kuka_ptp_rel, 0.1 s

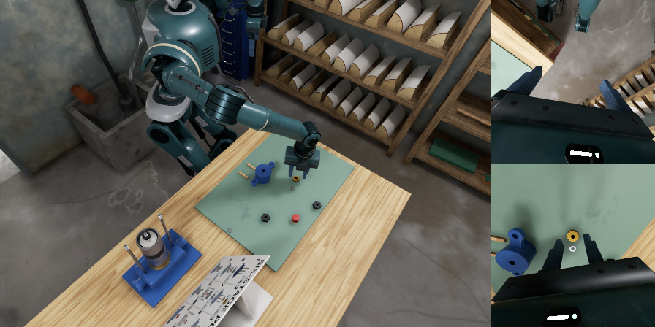R joints -66 137 35 87 -66 56 -63, 502 -335 52, 0 0 -100, 100 1 0, 39. L joints 110 36 -78 130 -62 97 -82, 271 98 273, 0 0 -100, 0 100 0, 110. Torso joints 387. Base. Camera 397 -993 937, -8 60 -79, 99 16 2

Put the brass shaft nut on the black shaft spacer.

R: PTP_REL {A1 -0.17, A2 1.32, A3 -2.01, A4 -0.52, A5 1.75, A6 -1.97, A7 -0.84}
L: PTP_REL {A1 -0.02, A2 -0.07, A3 -0.05, A4 0.04, A5 -0.07, A6 -0.05, A7 0.08}
